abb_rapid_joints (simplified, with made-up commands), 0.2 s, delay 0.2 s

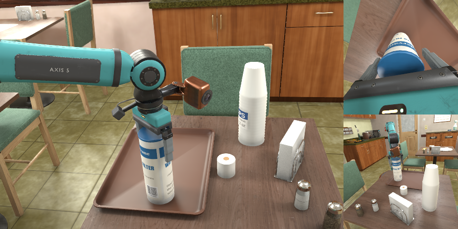R joints 21 2 103 0 75 -21, 627 -219 915, 0 0 -100, 0 100 0, 110. Camera 218 -871 1438, 51 71 -49, 78 -62 -8
MoveAbsJ [21.1,1.6,102.8,-0.1,75.3,-21.1], v10, fine, tool0;
g_MoveTo 109.7;

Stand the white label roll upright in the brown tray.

MoveAbsJ [21.1,1.3,100.8,-0.1,77.6,-21.1], v80, fine, tool0;
